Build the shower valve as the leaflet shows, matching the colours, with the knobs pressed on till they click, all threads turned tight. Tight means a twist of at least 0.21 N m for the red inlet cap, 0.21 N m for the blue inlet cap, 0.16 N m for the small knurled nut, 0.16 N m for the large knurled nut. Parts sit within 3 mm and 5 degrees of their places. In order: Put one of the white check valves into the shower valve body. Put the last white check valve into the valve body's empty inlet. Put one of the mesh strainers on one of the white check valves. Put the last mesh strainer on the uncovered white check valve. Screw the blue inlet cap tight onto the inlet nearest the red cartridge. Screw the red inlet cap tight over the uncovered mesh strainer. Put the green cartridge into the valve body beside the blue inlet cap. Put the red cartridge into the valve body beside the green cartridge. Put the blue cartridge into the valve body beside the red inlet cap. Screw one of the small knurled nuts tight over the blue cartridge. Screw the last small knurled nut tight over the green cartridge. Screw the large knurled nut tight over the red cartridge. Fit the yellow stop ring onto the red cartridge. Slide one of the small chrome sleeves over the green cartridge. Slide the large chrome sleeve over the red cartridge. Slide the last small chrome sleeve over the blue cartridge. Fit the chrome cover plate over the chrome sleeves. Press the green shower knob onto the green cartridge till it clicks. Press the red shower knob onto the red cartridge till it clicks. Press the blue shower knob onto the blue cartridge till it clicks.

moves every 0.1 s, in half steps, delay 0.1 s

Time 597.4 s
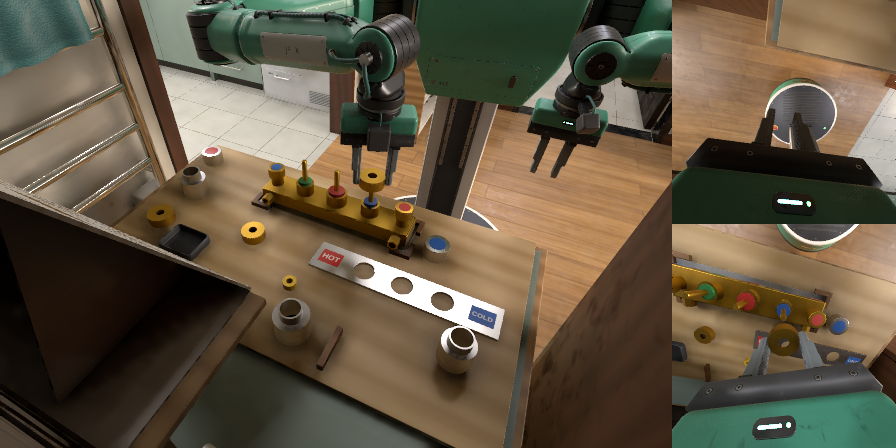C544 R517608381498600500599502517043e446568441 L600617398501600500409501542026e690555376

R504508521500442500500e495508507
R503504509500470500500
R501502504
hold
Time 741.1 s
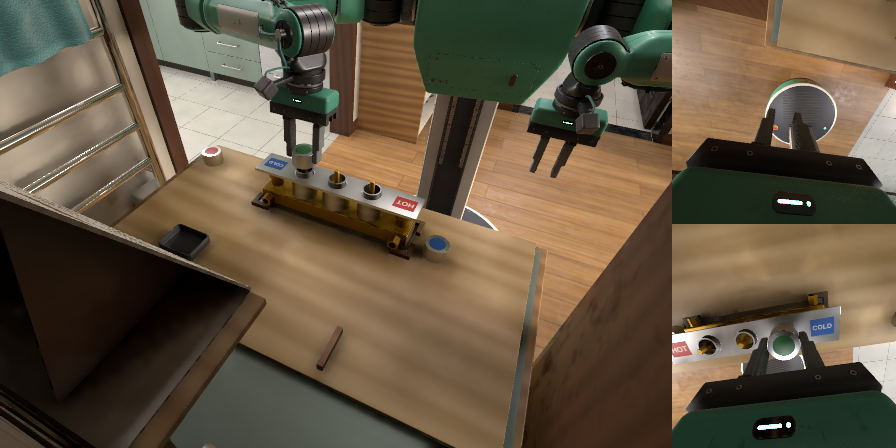C544 R486611400495599490410500543043e429566478 L600617398501600500409501542026e689554376

R502524500
R502526502
R502520502
R500520502
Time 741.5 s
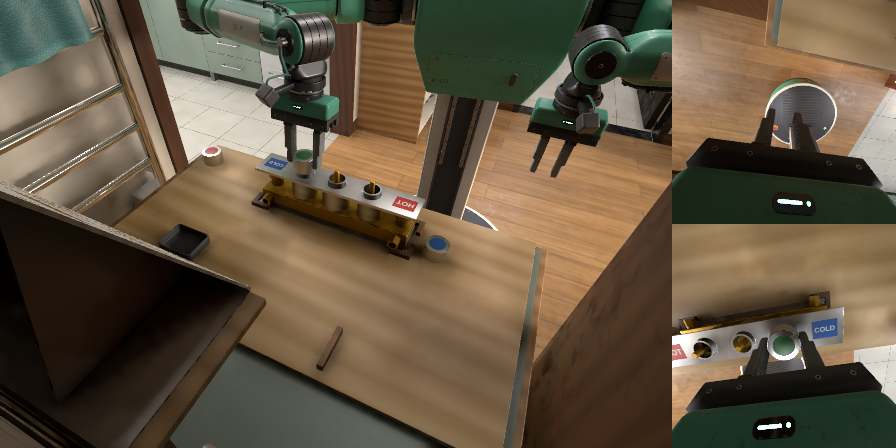C544 R486614400495599489410500543043e429567478 L600616399501600500409501542026e689554376

hold
R500514502
R500508502
R500502502
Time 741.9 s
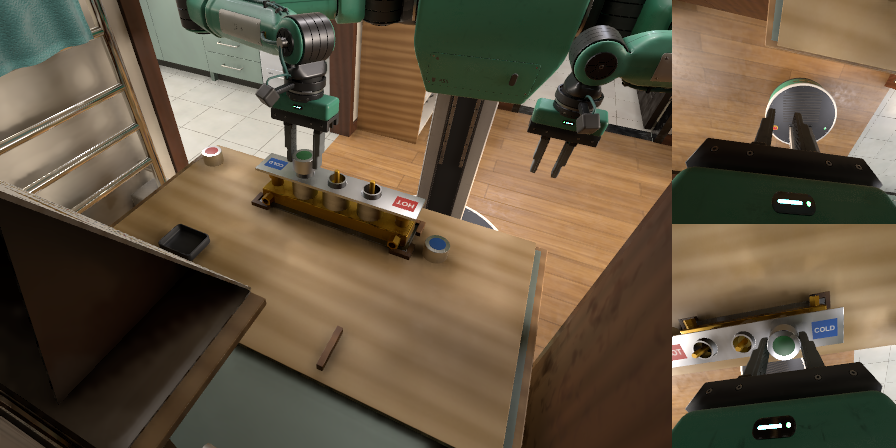C544 R486614400495599489410500543043e429567478 L600617398501600500409501542026e689554376

R502496502
R502494502
hold
hold
R502498502
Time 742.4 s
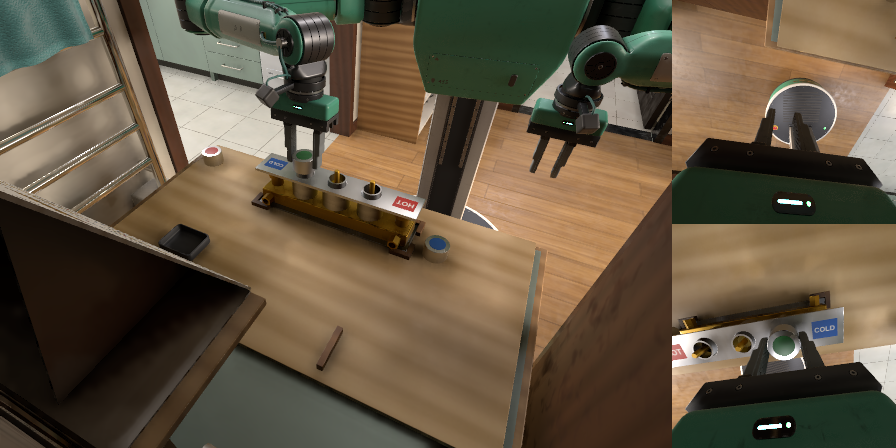C544 R486614400495599490410500543043e429567478 L600616398501600500409501542026e689554376

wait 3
R502496502500500500512
R502494502
R500494502
hold
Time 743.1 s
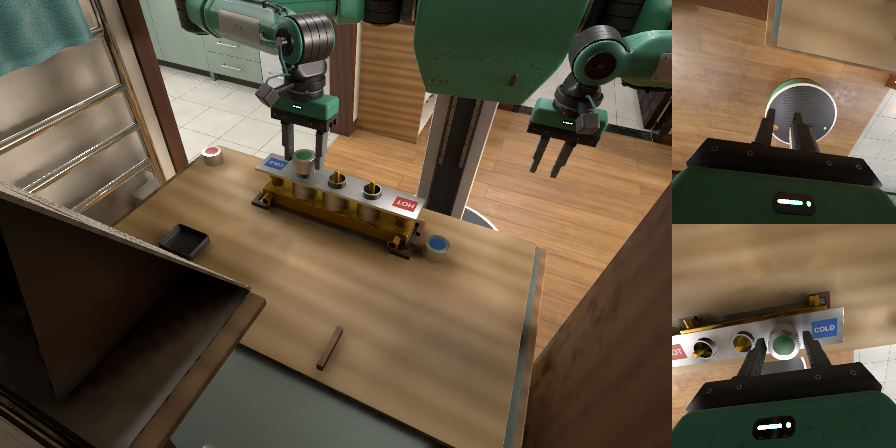C544 R486614400495599490410500543055e429567478 L600616398501600500409501542026e689554376

R502498500
hold
hold
hold
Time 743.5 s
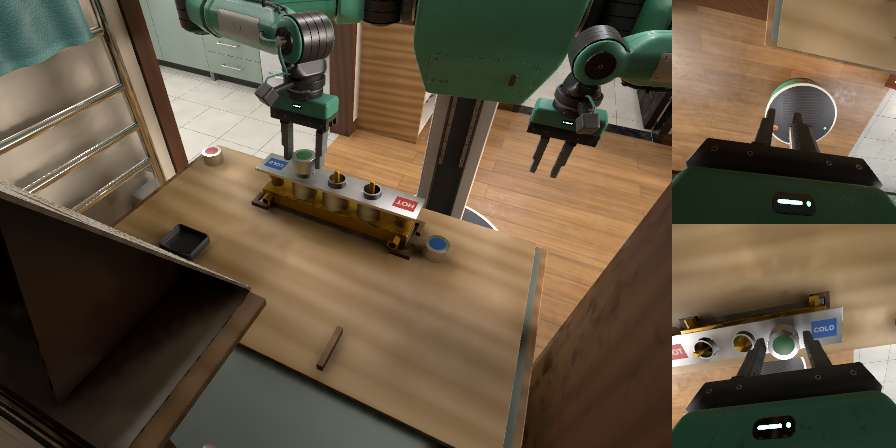C544 R486614400495599490410500543055e429567478 L600617398501600500409501542026e689554376

R500482502
R497464506
R483458515502500500500
R467464525502500498505
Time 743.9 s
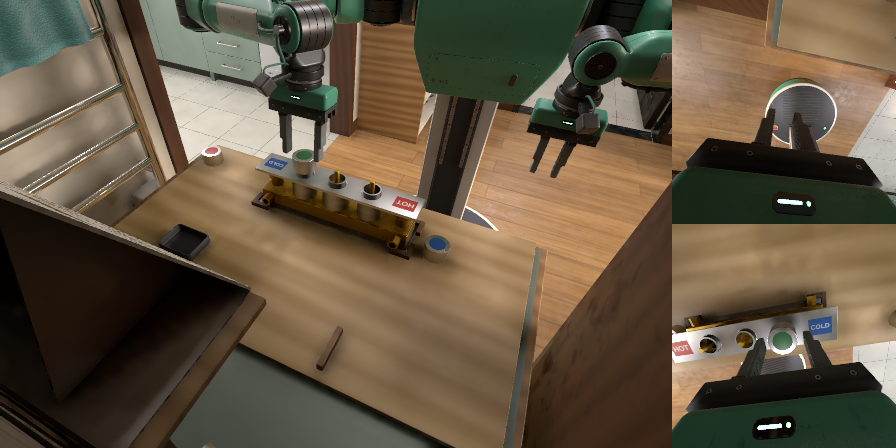C544 R484608401495599490410500543055e429565479 L600617398501600500409501542026e689554376

R445482539502500498500
R426504552504500499500
R415522558
R410536560502500498500
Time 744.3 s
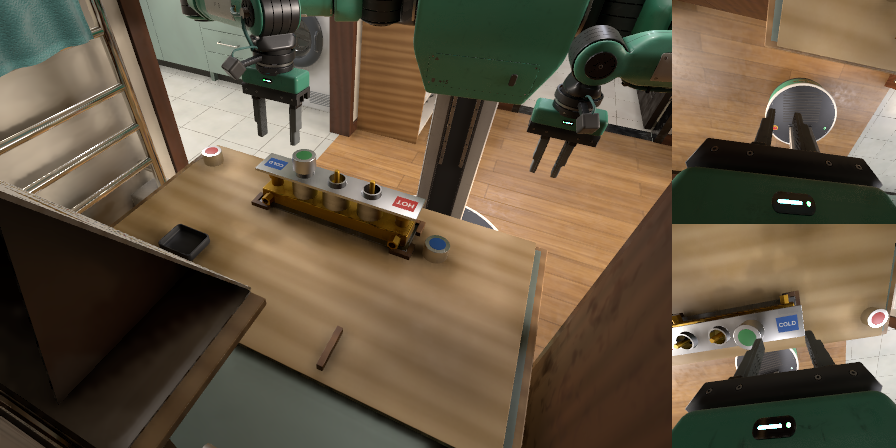C544 R468608411497600492410500543060e427566498 L600616398501600500409501542026e689554376

R412544560504500499500
R415548558
R417548557504500501500
R417548557504500499500
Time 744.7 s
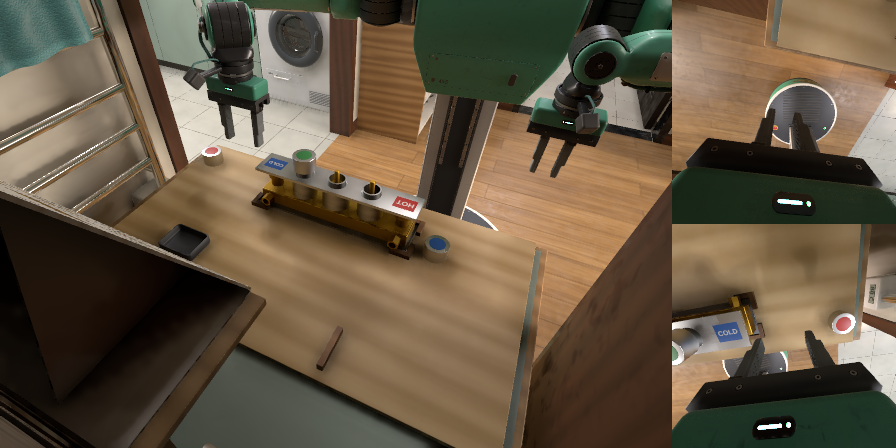C544 R449619424498600495410500543060e428566519 L600616398501600500409501542026e689554376

R424544552
R433538545504502501500
R447530537504502501500
R460522530502500498500
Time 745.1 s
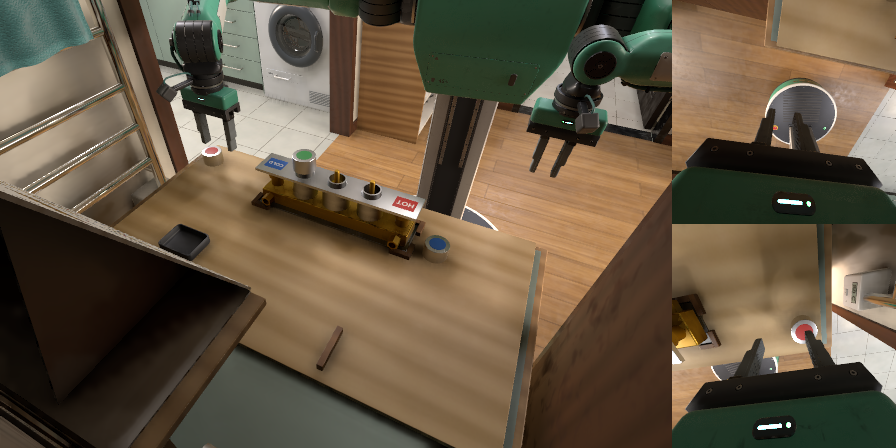C544 R433628435499600498410500543060e431564530 L600616398501600500409501542026e689554376

R474514522502500498500
R486508512502500500500
R495502505
hold
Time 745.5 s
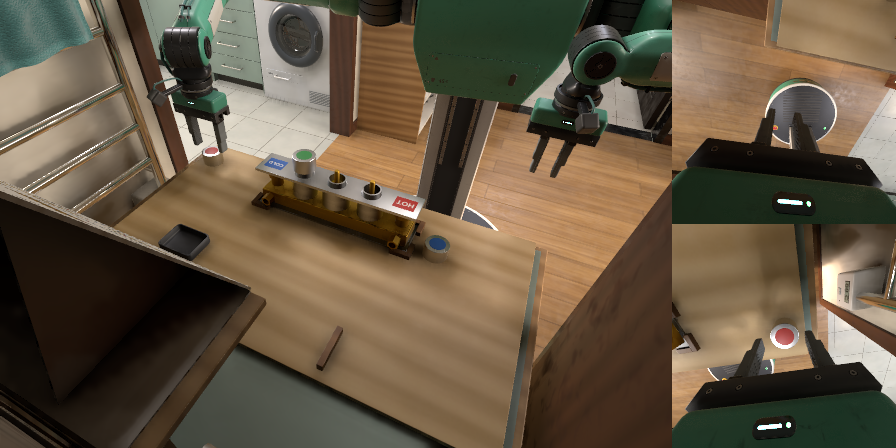C544 R429631438500600499410501543060e432564532 L600617398501600500409501542026e689554376

hold
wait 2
R502516500
R502532500
R502532500
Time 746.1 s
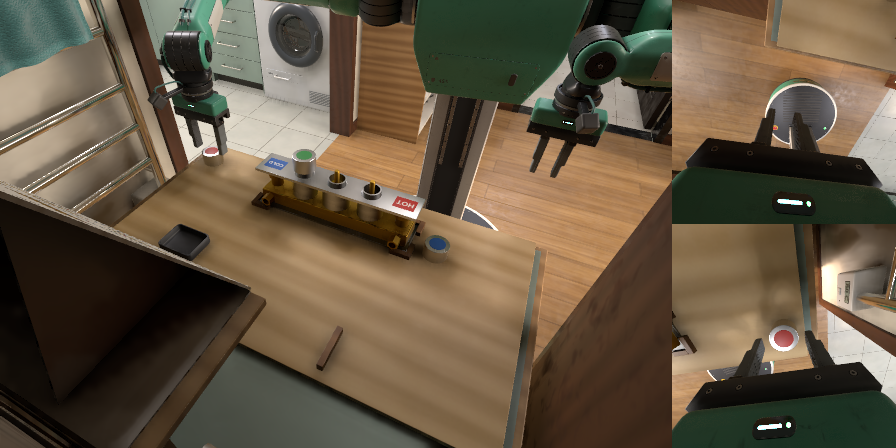C544 R429635438500600499410500543060e432564531 L600616398501600500409501542026e689554376

R502522500
R502510502
hold
R502498500
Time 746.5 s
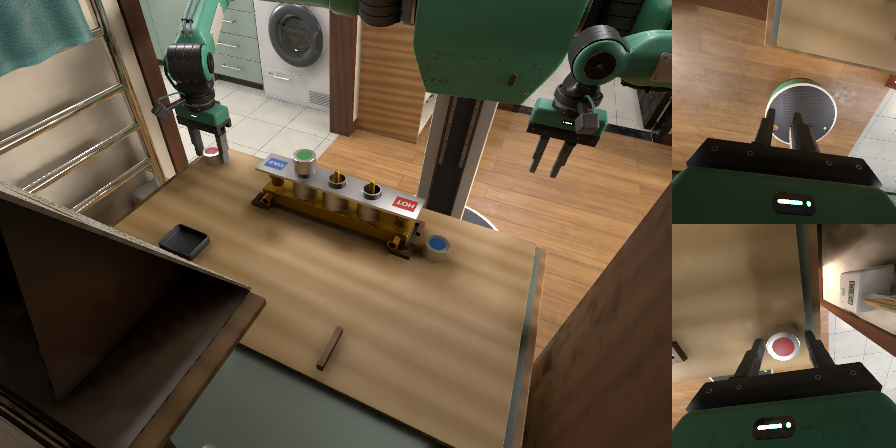C544 R429638438500600499410500543060e431564531 L600616398501600500409501542026e689554376

R502498500500500500473
hold
hold
R502498500
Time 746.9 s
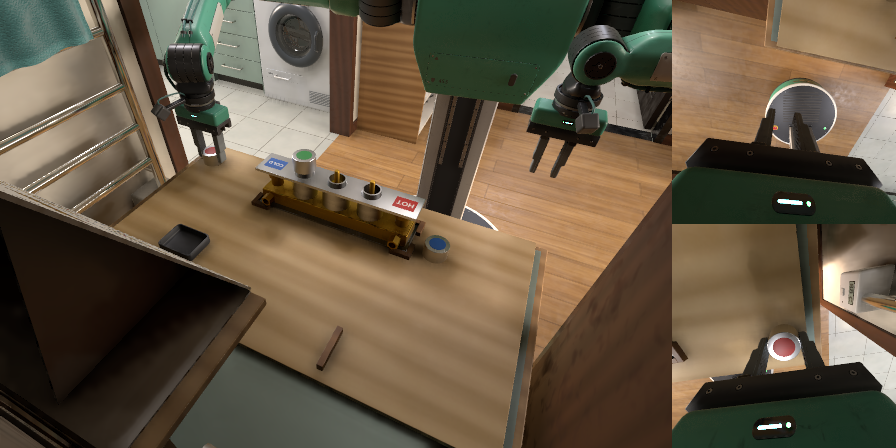C544 R429638438500600499410500543044e431564530 L600616398501600500409501542026e689554376

hold
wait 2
R509480497
R517460493
R543444477
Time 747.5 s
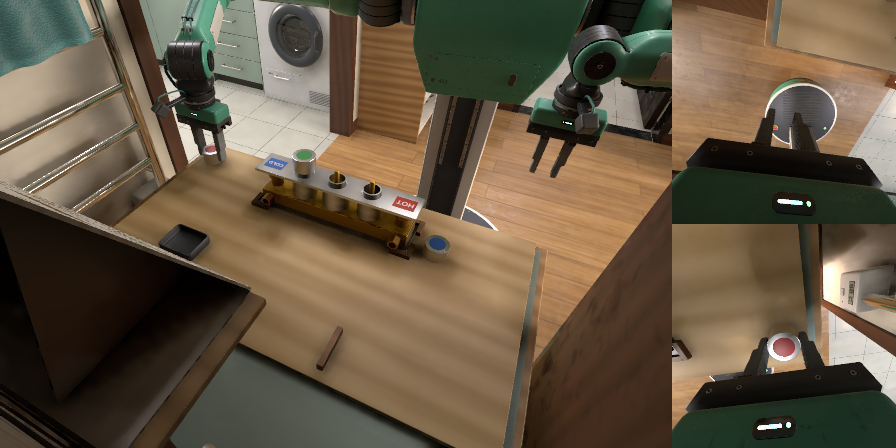C544 R430634437500600499410500543044e431564530 L600617398501600500409501542026e689554376

R572436460
R590434449
R597436446
R597436444e485504410 Le502500500
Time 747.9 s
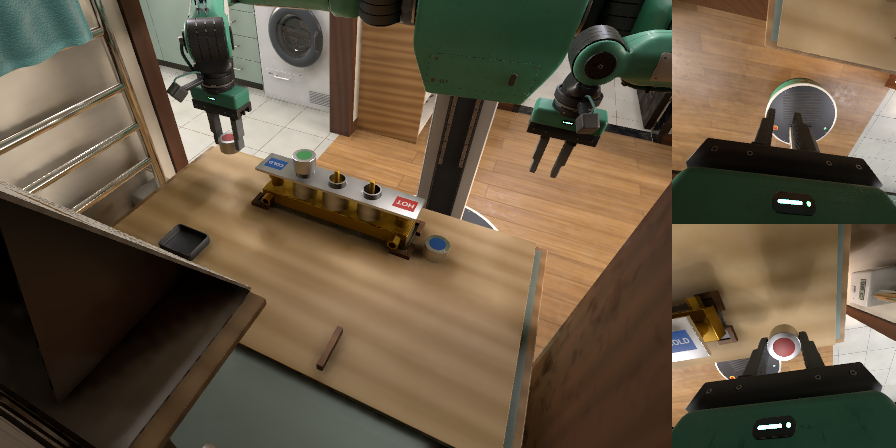C544 R448620426500600499410500543044e428566518 L600617398501600500409501542026e689554376

R599436442e489498399
R599436442e493494391
R601444442e502492385
R604456439e509490378
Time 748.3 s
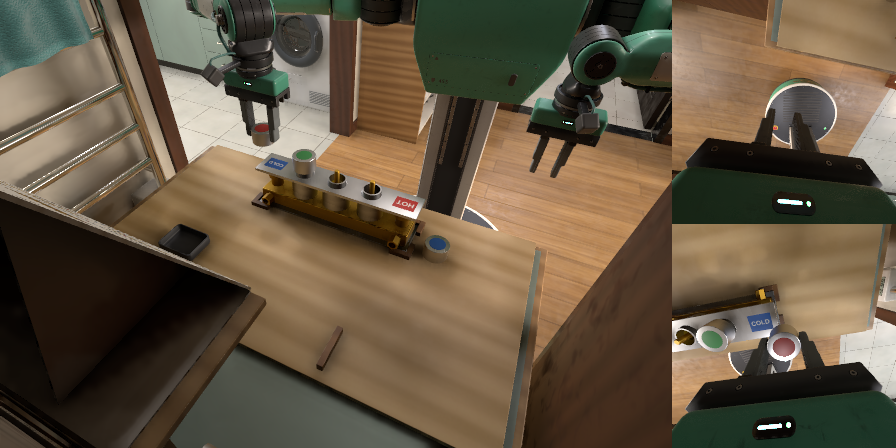C544 R470607412499600499410500543044e427565495 L600616398501600500409501542026e689554376

R606472437e518490375
R604486439e525490380
R597498446
R577508456
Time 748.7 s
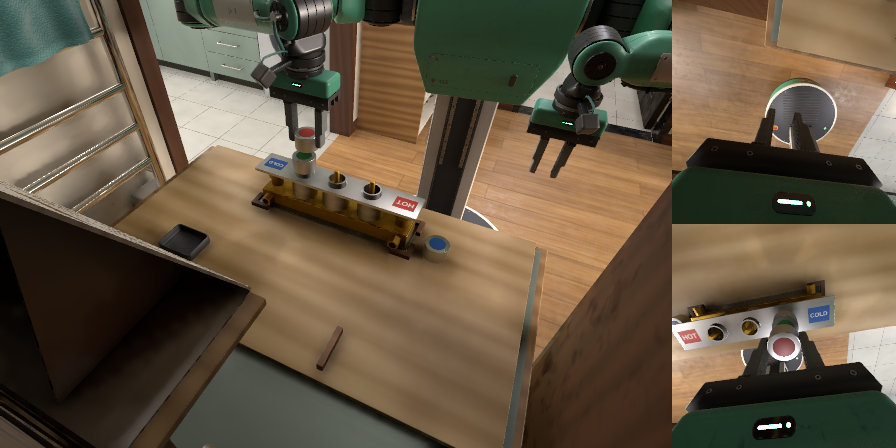C544 R493604398499600500410499543044e432563468 L600617398501600500409501542026e689554376

R558518468
R536520480
R520516491
R509508497
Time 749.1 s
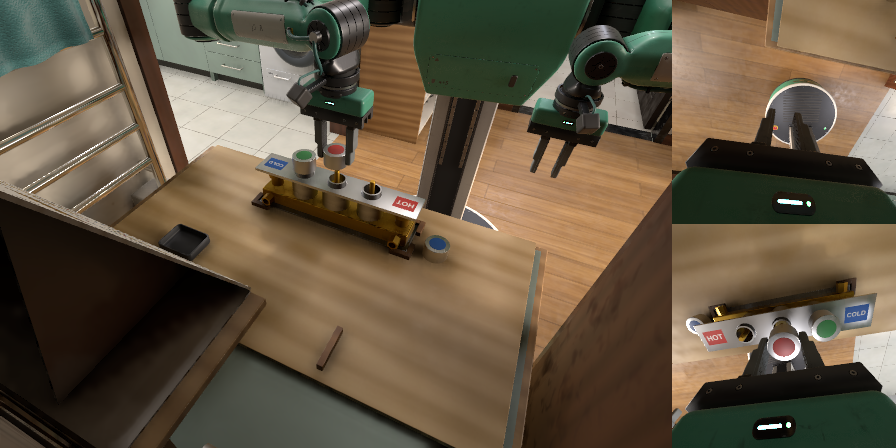C544 R502608393499600499410500543044e435565458 L600617398501600500409501542026e689554376

hold
hold
hold
hold
hold
hold
R500498502
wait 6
R500504500
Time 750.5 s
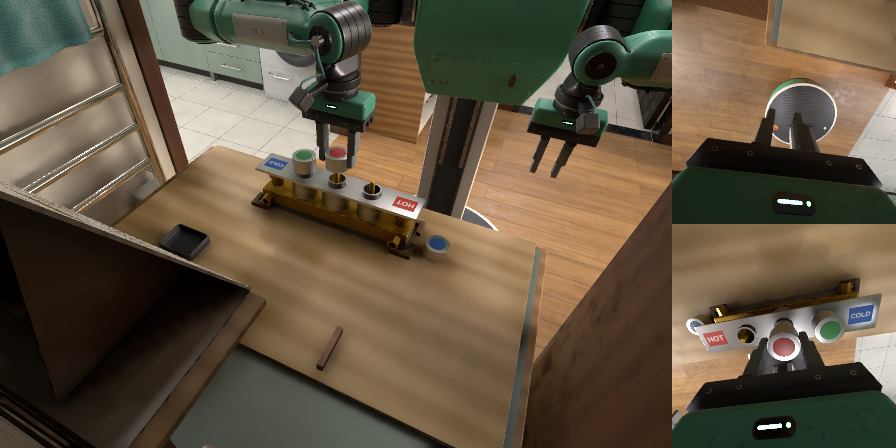C544 R502608393500600499410500543044e435565458 L600617398501600500409501542026e689554376

R500510500
R500510500
R500508502
R500508502
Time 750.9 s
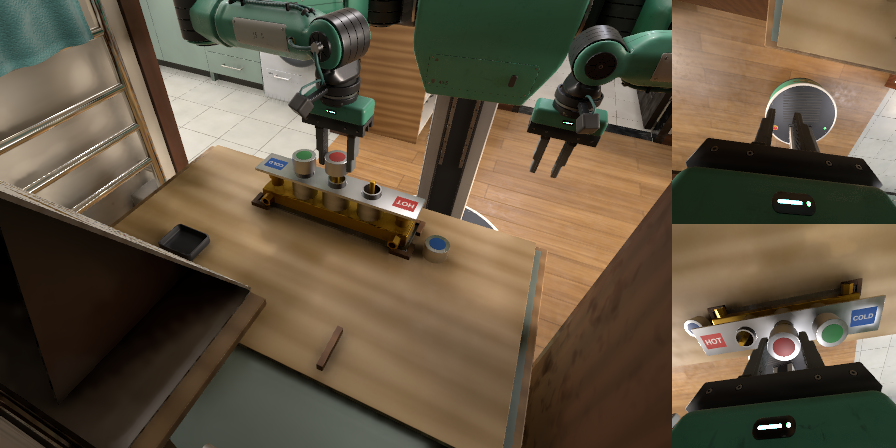C544 R502611392500600499410500543044e435566459 L600617398501600500409501542026e689554376

R502506502
hold
hold
R502498500
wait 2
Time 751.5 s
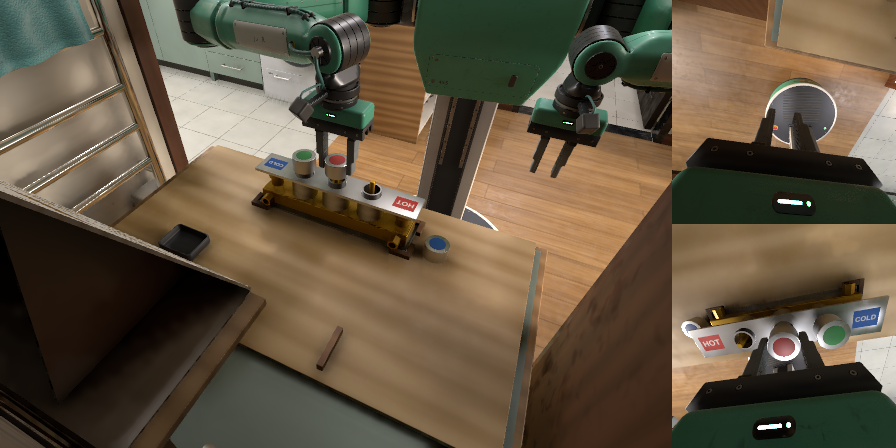C544 R502612392499600499410500543044e435566459 L600617398501600500409501542026e689554376

hold
R500510502
R500524502
R502526502
R502522502
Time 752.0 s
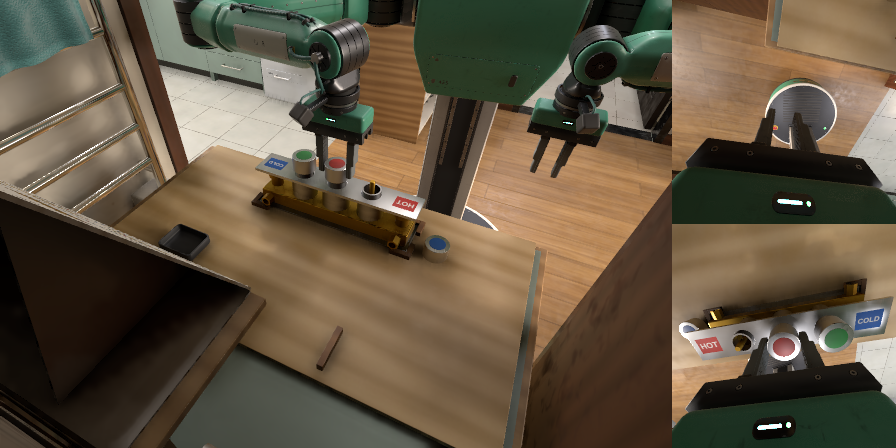C544 R502615392500600499410500543044e435568459 L600616398501600500409501542026e689554376

hold
hold
R500516502
R500508502
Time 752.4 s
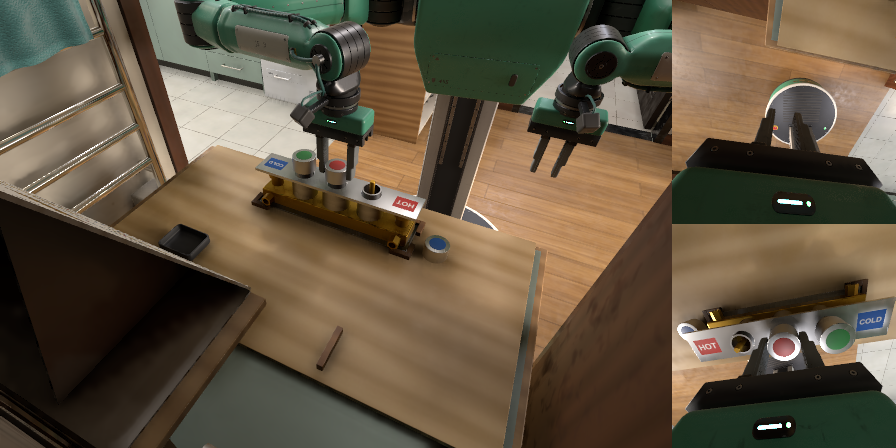C544 R502615392499600498410500543044e435568459 L600617398501600500409501542026e689555376

R500502502
R500496502
hold
hold
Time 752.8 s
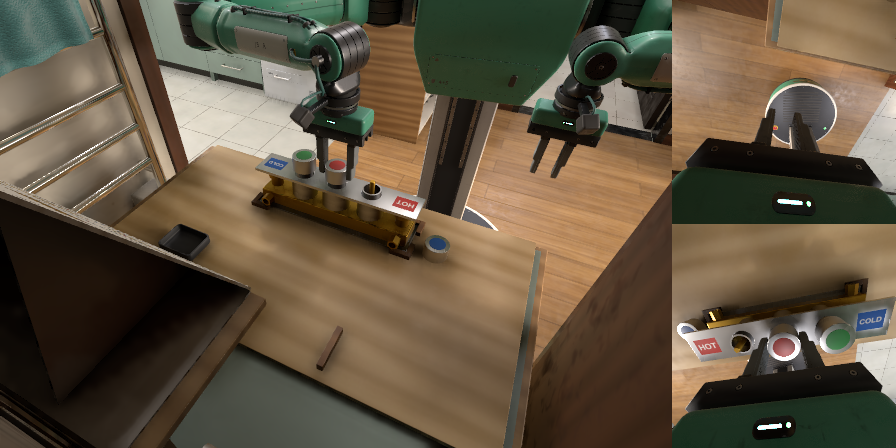C544 R502615392499600499410500543044e435568459 L600617398501600500409501542026e689554376

R500494502500500500511
hold
hold
hold
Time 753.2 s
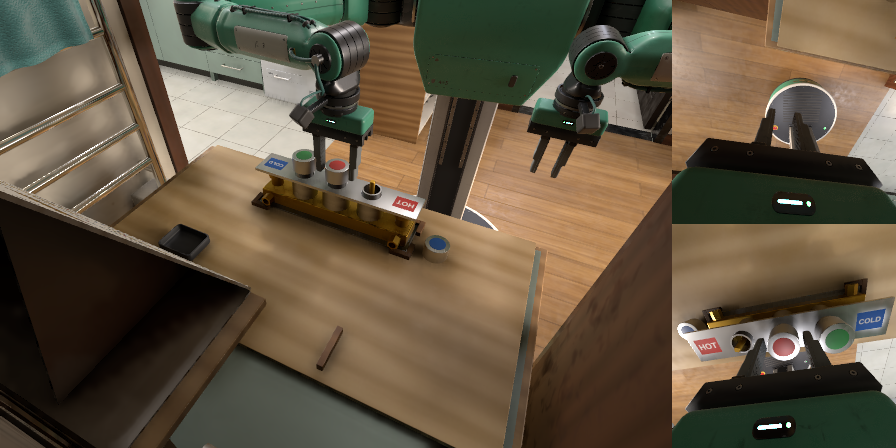C544 R502614392499600499410500543055e435568459 L600616398501600500409501542026e689554376

R502498500
hold
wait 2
R502482502
R506464499
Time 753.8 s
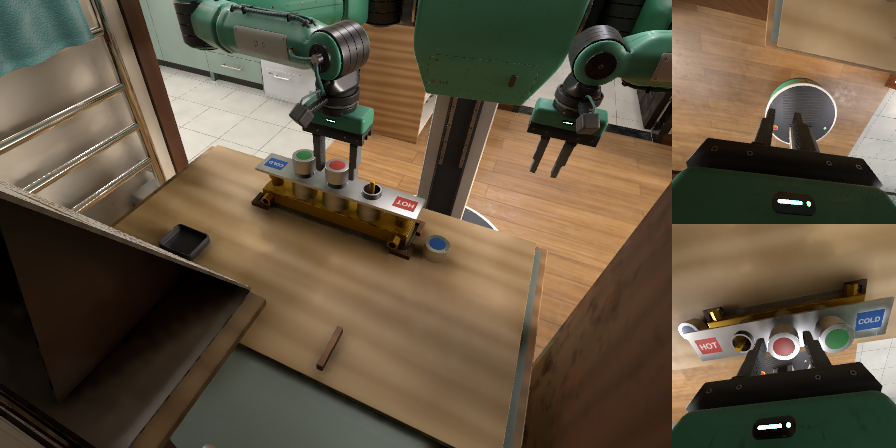C544 R502613392499600499410500543055e435567459 L600617398501600500409501542026e689554376

R522458492500510500500
R540462483500520500505e522480457
R563480466500528500500e536482435
R583500456502534500500
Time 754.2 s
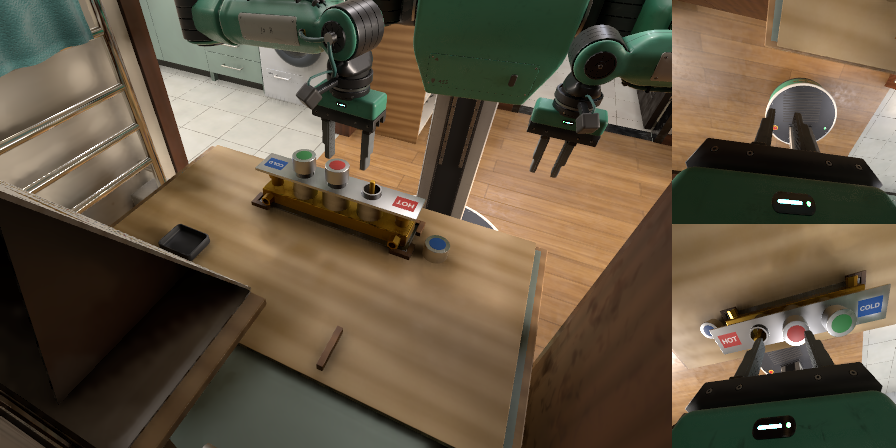C544 R510605388499600499417500555060e440563449 L600616398501600500409501542026e689554376

R596512448502538500500
R601518444500538500500
R601522446498538500500
R596526450498538500500e576506426
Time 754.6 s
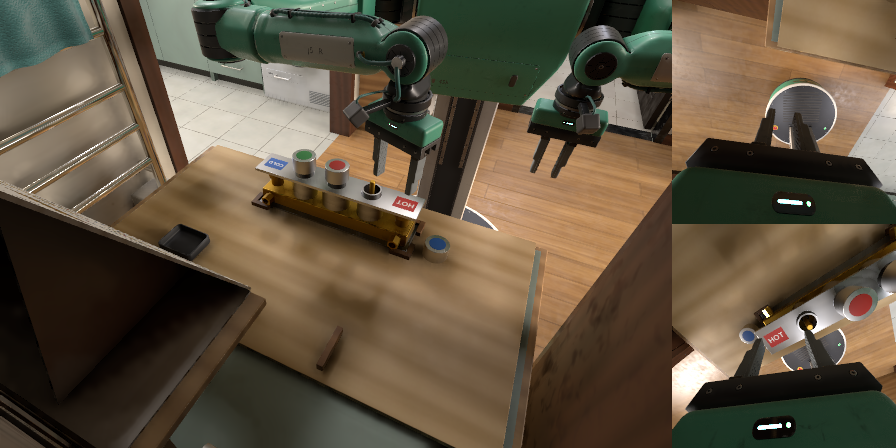C544 R532610375498600500436499577060e456564429 L600617398501600500409501542026e689554376

R583532456500538498500
R565536465500538498500
R540544479498538498500
R520548491498536500500
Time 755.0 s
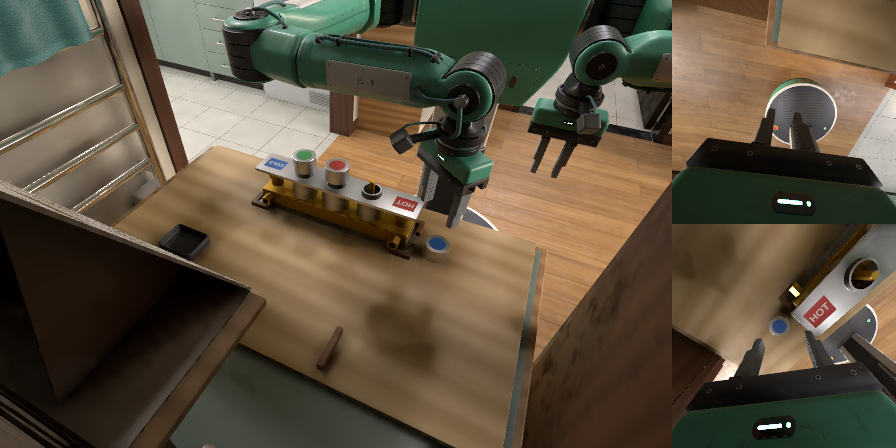C544 R547618367499600501462499592060e468568418 L601617398501600500409501542026e689554376

R506538499498530500500
R500522500498520500500
R498508502500510498500
hold
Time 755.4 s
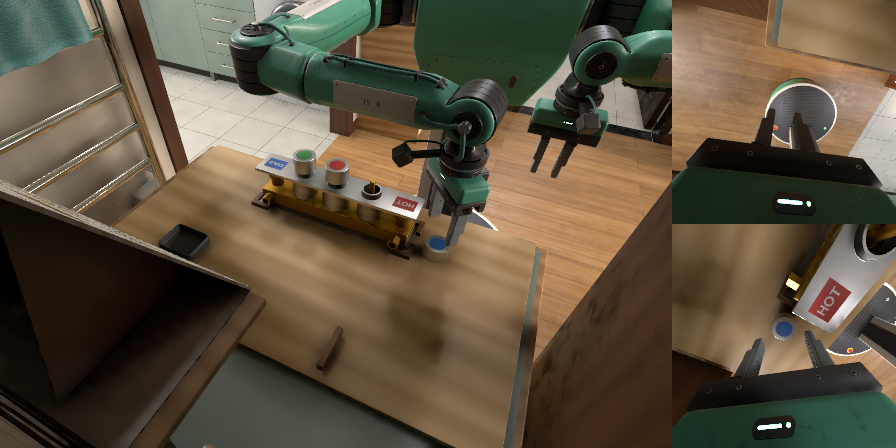C544 R548624367499600501477499597060e469571418 L600617398501600500409501542026e689554376

R500500502
hold
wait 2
R500516502
R500536502
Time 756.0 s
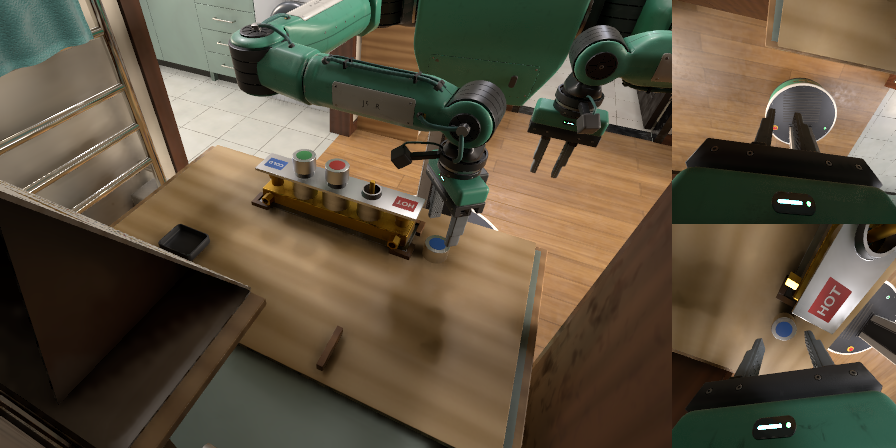C544 R548625366500600501477499597060e469572418 L600617398501600500409501542026e689554376

R500550502
R500550502
R499540504e504518501
R499524504e502506500
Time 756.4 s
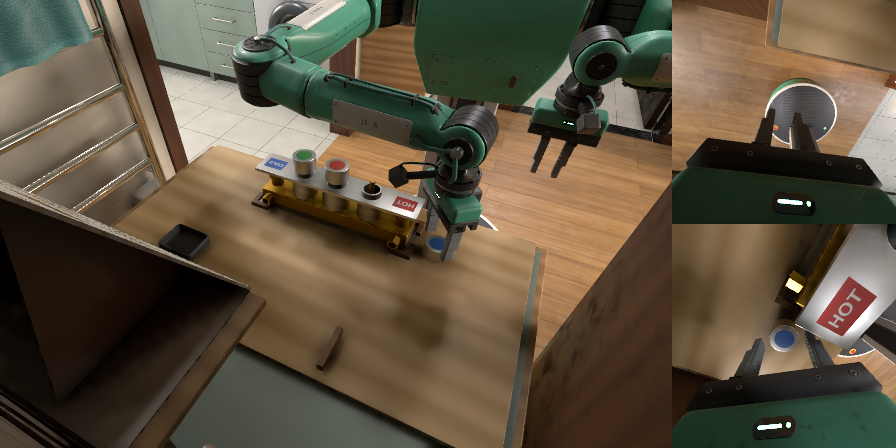C544 R548636367500600501477499597060e470578418 L600617398501600500409501542026e689554376

R500510502
hold
R500498502498500502473
hold
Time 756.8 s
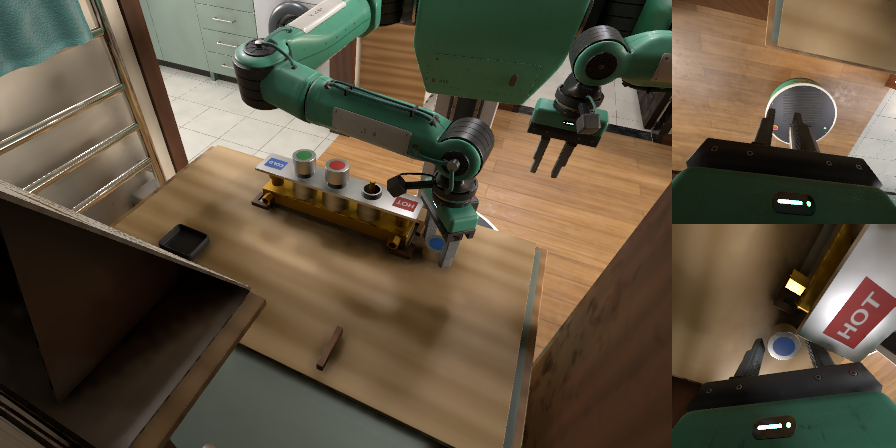C544 R548638367500600501477499597060e470578418 L600617398501600500409501542026e689554376

R500498502500500500500
hold
hold
hold
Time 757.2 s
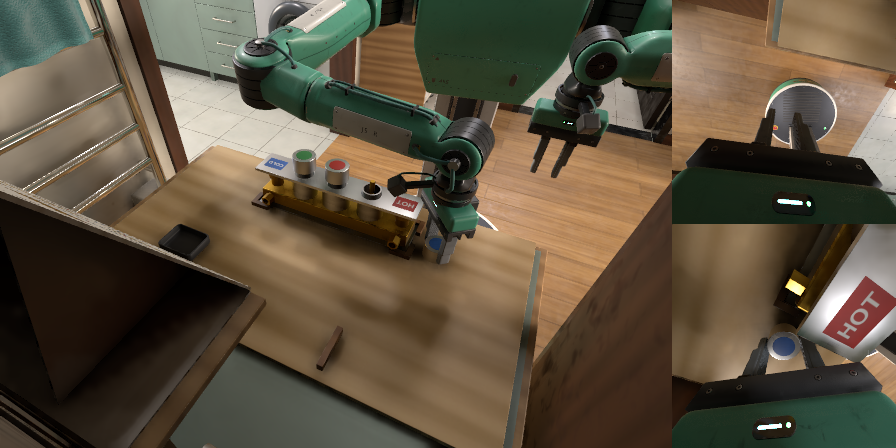C544 R548638367499600500477500597044e470578418 L600617398501600500409501542026e689554376

R500480502
R499458504500498500500
R495432505500492500500
R491412507500484500500
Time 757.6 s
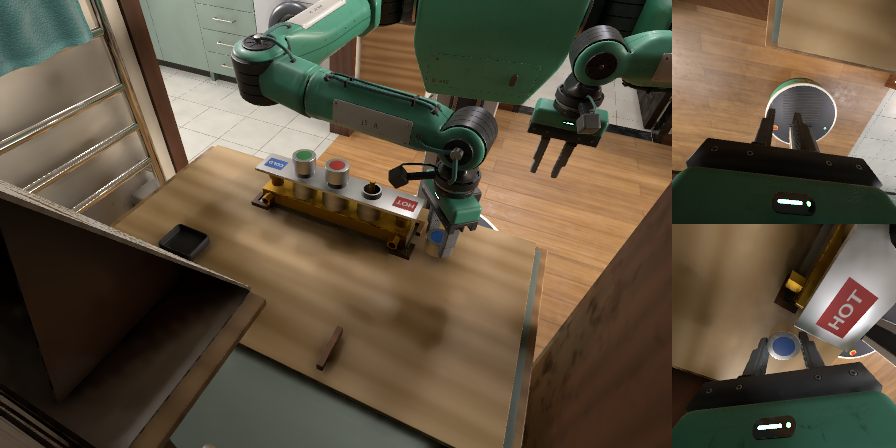C544 R547630367499600500475500597044e469574418 L600617398501600500409501542026e689554376

R486410510500478500500
R479422517500472500500
R454440533500470502500e460466530 Le500500500
R427452546500470502500e439474550
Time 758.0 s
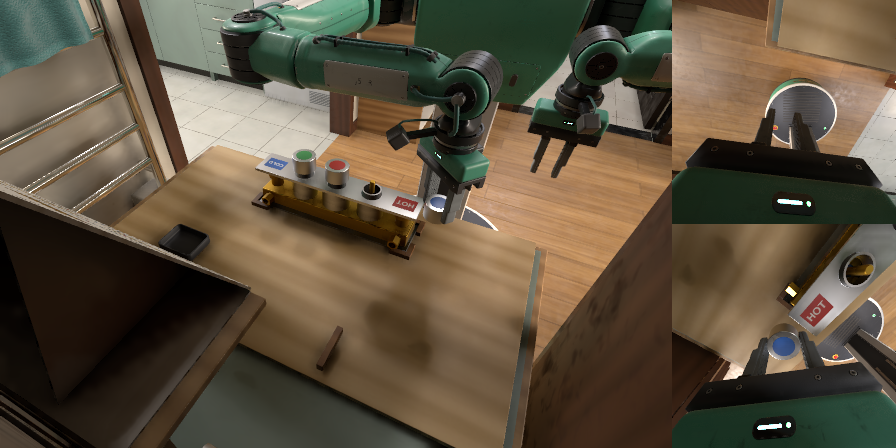C544 R541613371499600500456500590044e463565422 L601617398501600500409501542026e689554376

R415464554500470500500e430484565
R417476555500470500500
R431490547500468500500
R445498537500470502500
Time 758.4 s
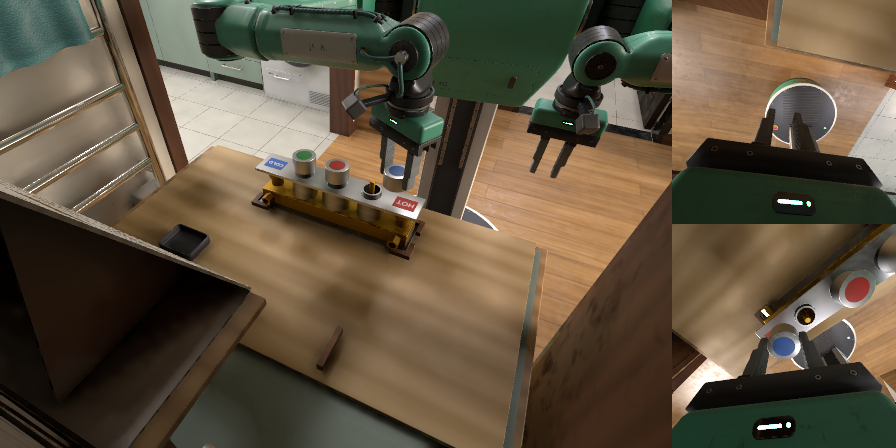C544 R524607382499600499436501576044e449563437 L600616398501600500409501542026e690554376

R463504526502478502500
R479502515500484500500
R493502507500492500500
hold
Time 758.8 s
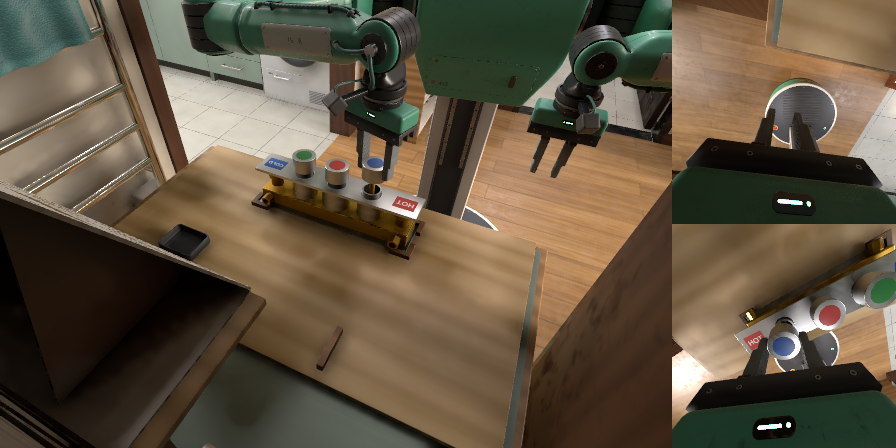C544 R518608385499600499426500568044e445564442 L600617398501600500409501542026e690554376

R500498502
hold
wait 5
R502504502
R500508502
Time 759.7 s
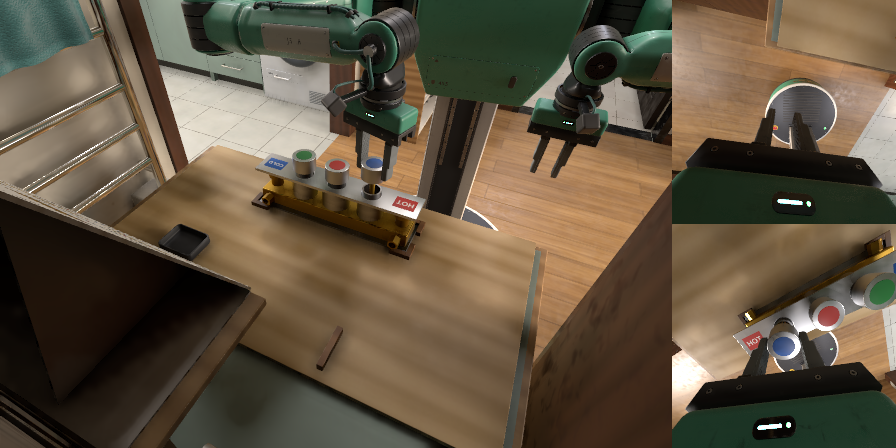C544 R518608385499600499426500568044e445564443 L600617398501600500409501542026e689554376

R500510500
R500508500
R500506502
R502506502
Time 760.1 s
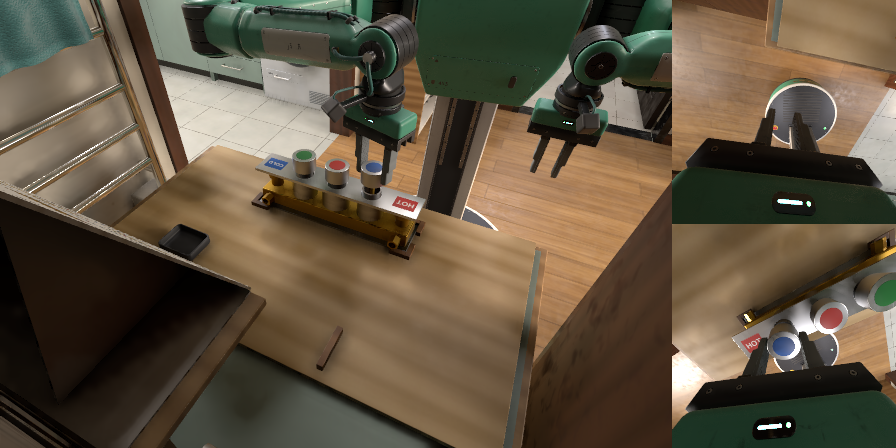C544 R518610385499600499426500568044e444565443 L600617398501600500409501542026e689554376

R502504502
hold
hold
R500512502
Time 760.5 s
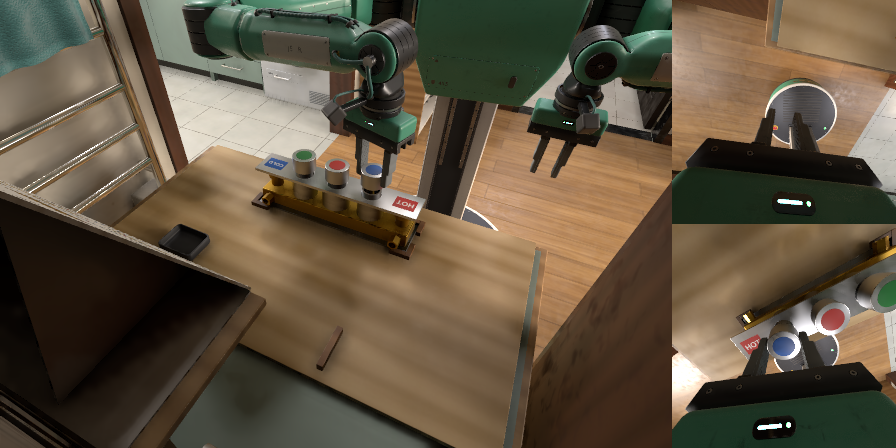C544 R518611385499600499426500568044e444566443 L600617398501600500409501542026e689554376

R500524502
R500524502
R502520502
R500520502
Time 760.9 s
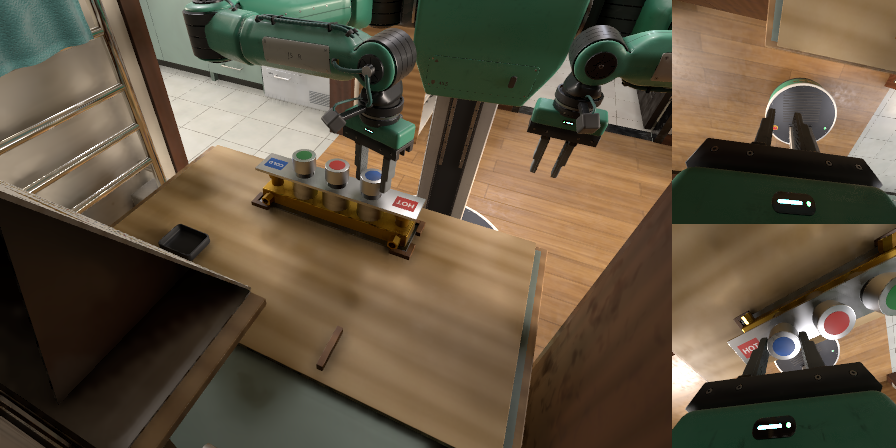C544 R518615385499600499426500568044e444568443 L600616398501600500409501542026e689554376

R500518502
R500514502
R500506502
R500500502
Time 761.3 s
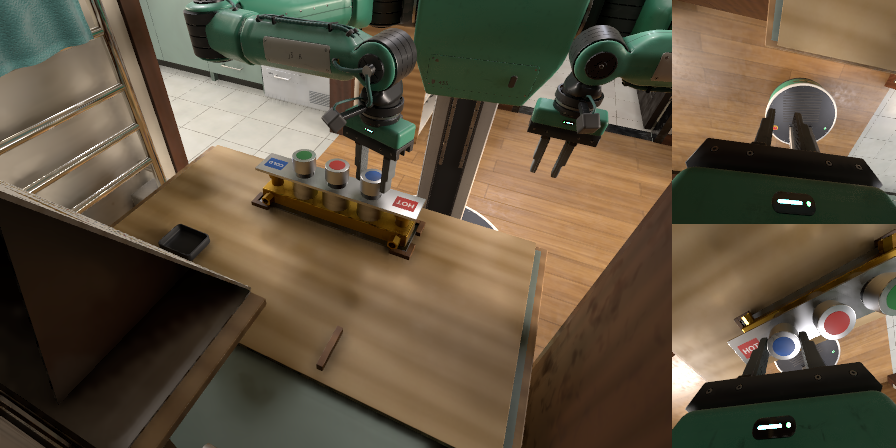C544 R518615385499600499426500568044e444568443 L600617398501600500409501542026e689555376

R500494502
hold
hold
R502498502
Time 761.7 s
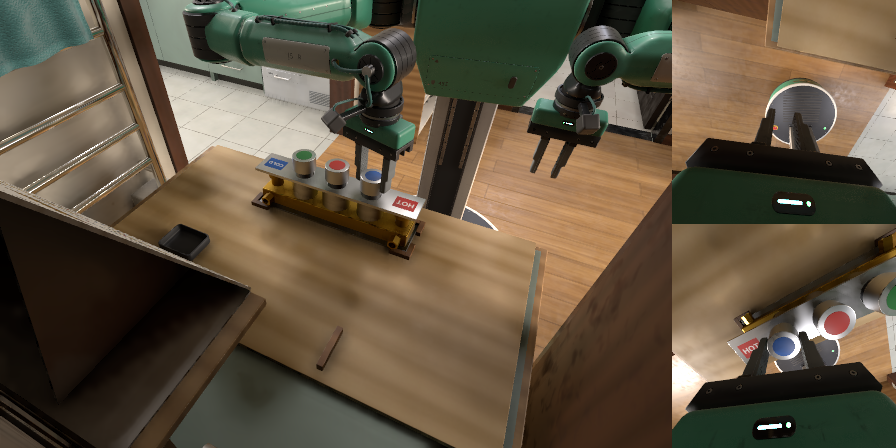C544 R518615385499600499426500568044e444568443 L600616398501600500409501542026e689554376

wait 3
R502496502500500500511
R500494502
R500492502
hold
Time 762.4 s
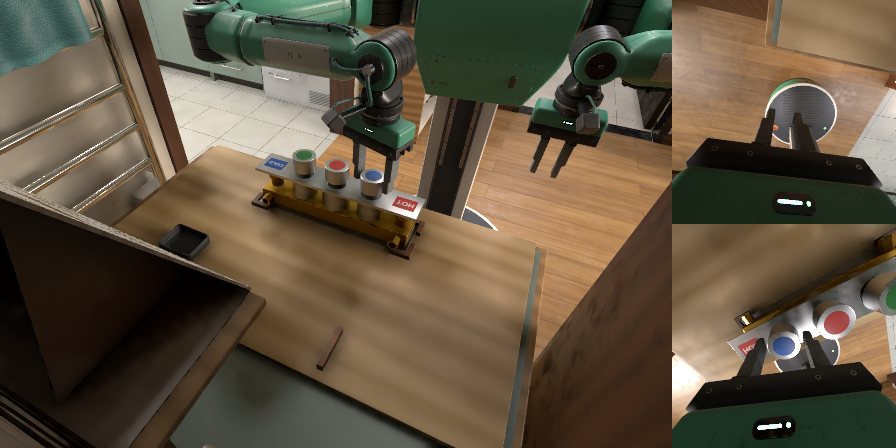C544 R518614385499600499426500568055e444567443 L600616398501600500409501542026e689554376

hold
hold
R501484504
R501466508
